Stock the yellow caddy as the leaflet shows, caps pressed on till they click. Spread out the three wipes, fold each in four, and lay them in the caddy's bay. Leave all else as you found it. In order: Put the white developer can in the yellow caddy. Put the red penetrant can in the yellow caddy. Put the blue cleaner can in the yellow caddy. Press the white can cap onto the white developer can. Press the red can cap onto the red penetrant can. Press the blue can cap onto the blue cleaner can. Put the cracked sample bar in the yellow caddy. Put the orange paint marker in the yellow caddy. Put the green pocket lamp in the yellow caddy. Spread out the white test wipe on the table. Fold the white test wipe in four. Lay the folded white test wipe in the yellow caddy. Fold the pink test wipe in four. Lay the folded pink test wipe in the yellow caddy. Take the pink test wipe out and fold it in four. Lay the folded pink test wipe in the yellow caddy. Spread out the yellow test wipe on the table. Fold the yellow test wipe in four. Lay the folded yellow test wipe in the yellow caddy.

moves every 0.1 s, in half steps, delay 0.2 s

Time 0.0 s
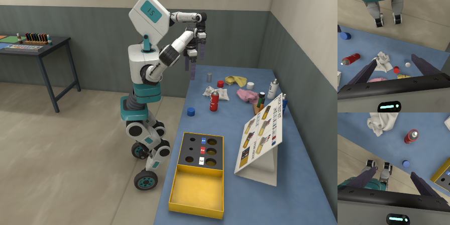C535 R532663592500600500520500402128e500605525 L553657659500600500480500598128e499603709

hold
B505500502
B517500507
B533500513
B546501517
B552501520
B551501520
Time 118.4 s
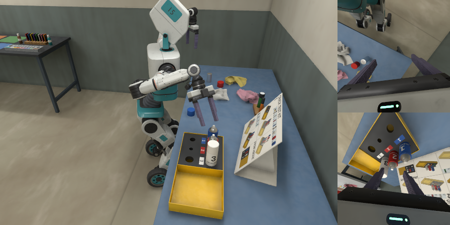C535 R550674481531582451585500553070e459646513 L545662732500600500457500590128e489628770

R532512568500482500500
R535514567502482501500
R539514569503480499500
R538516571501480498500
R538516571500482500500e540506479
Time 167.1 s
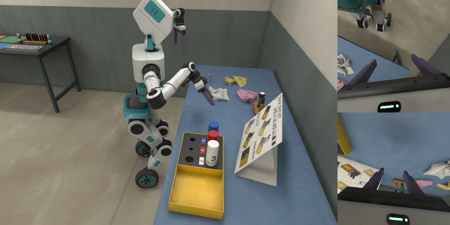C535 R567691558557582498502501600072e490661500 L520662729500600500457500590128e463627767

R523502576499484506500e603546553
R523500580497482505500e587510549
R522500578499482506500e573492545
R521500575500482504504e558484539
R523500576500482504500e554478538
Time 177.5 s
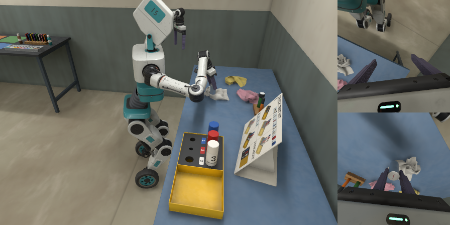C535 R576697608535593514464500593039e536663532 L520662729500600500457500590128e463628767

R480498435500518500500
R479498432500518500500
R479498432500518500500
R478500434498518499500
R480498435498516499500
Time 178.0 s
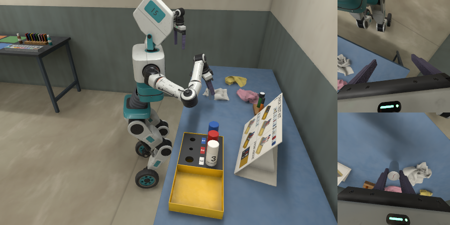C535 R570697590537592508480500598039e524663518 L520662729500600500457500590128e463628767

R480498435500516500500
R478498434500518500500
R478500434498518499500
R478498434498518499500
R478498434500518500500
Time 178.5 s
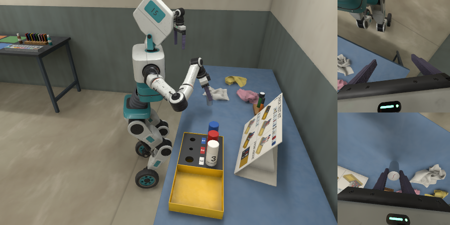C535 R565697572539592501497500600039e508661507 L520662729500600500457500590128e463628767

R478498434500518500500
R478498434500516500500
R478498434500516500500
R478500434498518499500
R478498434498518499500
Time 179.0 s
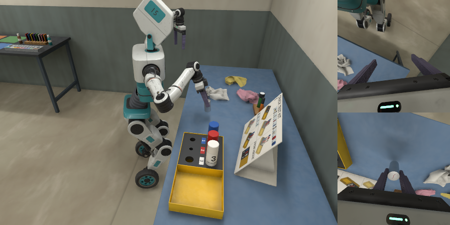C535 R559697555539592496511500599039e492658501 L520662729500600500457500590128e463628767

R478498434500518500500
R475496437500518500500
R469496438500516500500
R466494439501514503500e431488504
R464492442501514503500e439498506
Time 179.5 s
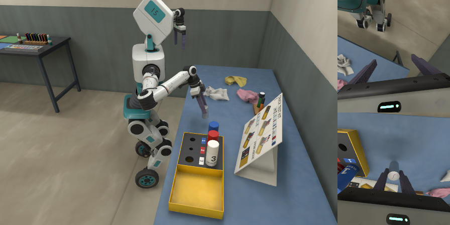C535 R552696535538592489529500596039e468651499 L520662729500600500457500590128e463628767

R464492442501514503500
R463492441501514505500
R462490443501514505500
R462492443501514503500
R463492444501514503500
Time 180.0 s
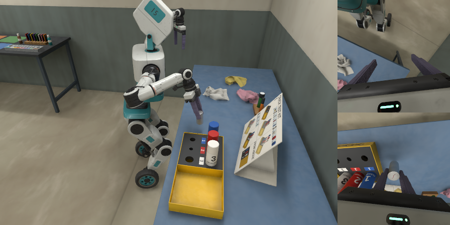C535 R542695519533593486542499591039e452650501 L520662729500600500457500590128e463628767

R465492445501514503500
R463492444501514505500
R462492443501514505500
R465494445501514503500e472502512
R468494447501514503500e479506508
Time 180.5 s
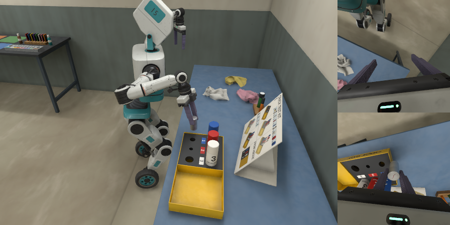C535 R533693505528595484552499585039e443648505 L520662729500600500457500590128e463628767

R475496448501512503500
R482498452501508503500
R487500455499508502500
R488500456499508502500
R488500456499508502500
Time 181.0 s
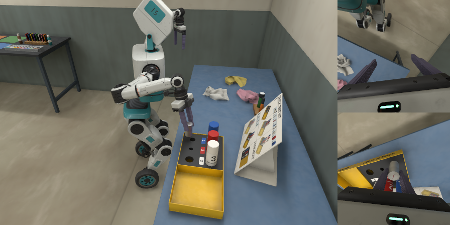C535 R525692490524595482562500579039e437648507 L520662729500600500457500590128e463628767

R489500455500508500500
R491500456500508500500
R490502457502508501500
R489502459501506503500
R489500459499506502500e504502498
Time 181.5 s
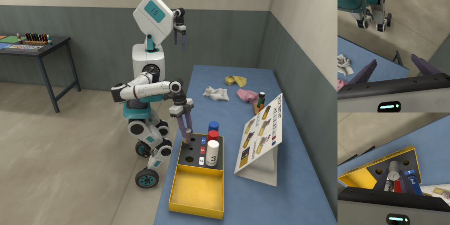C535 R523693477521596481567500574039e438647507 L520662729500600500457500590128e463628767

R491500460500508500500e507506495
R491500464500506500500
R494500475500504500500
R496498486
hold
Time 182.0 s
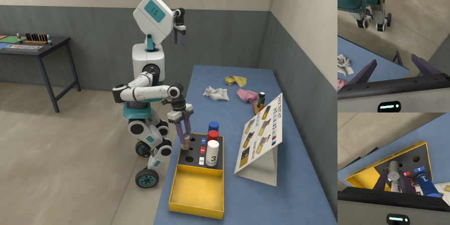C535 R520694467519596481571500570039e439648506 L520662729500600500457500590128e463627767

hold
hold
R501500498
R502500492
R504502486
R506502482
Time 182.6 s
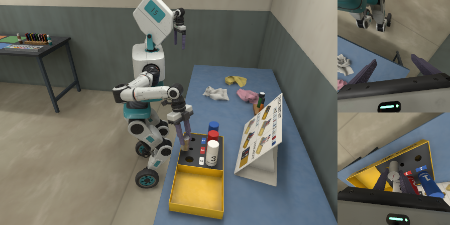C535 R520694466519596481571500570039e440648506 L520662729500600500457500590128e463627767

R508502479
R509504477
R509504477
R507504476
R507504476
